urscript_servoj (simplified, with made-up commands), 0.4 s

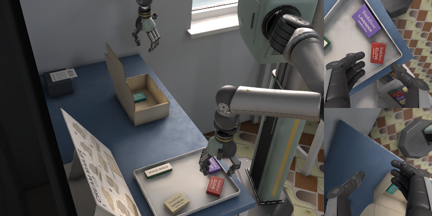R joints 116 53 -128 108 -69 10 -4, 495 -329 969, -1 0 -100, -82 57 0, 59, tips 0 -39 145, 23 37 146, 0 37 146, -23 38 146. L joints 105 93 -122 131 -77 -11 102, 307 422 900, 0 -1 -100, -91 41 0, 58, tips 0 39 144, 23 -38 147, 0 -37 146, -23 -37 147. Torso joints 776. Base. Camera 599 1220 1820, -9 -78 -62, -99 11 1
right: servoj([2.0233, 0.9193, -2.2404, 1.8857, -1.2109, 0.1663, -0.0621])
right: rq_move(136)
right: set_thumb([0.000, -0.039, 0.145])
right: set_index([0.023, 0.037, 0.146])
right: set_middle([0.000, 0.037, 0.146])
right: set_ring([-0.023, 0.038, 0.146])
left: servoj([1.8389, 1.6242, -2.1343, 2.2787, -1.3450, -0.1973, 1.7807])
left: rq_move(137)
left: set_thumb([0.000, 0.039, 0.144])
left: set_index([0.023, -0.038, 0.147])
left: set_middle([0.000, -0.037, 0.146])
left: set_ring([-0.023, -0.037, 0.147])
set_torso([0.776])
set_base([0.000, 0.000, 0.0000])

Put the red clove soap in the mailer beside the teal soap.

right: servoj([2.0228, 0.9182, -2.2403, 1.8846, -1.2108, 0.1668, -0.0621])
right: rq_move(134)
right: set_thumb([0.000, -0.040, 0.145])
right: set_index([0.023, 0.038, 0.147])
right: set_middle([0.000, 0.038, 0.146])
left: servoj([1.7882, 1.6036, -2.1686, 2.2408, -1.2651, -0.2326, 1.7261])
left: rq_move(136)
left: set_thumb([0.000, 0.039, 0.145])
left: set_middle([0.000, -0.038, 0.147])
left: set_ring([-0.023, -0.038, 0.147])
set_base([0.000, 0.000, 0.0001])
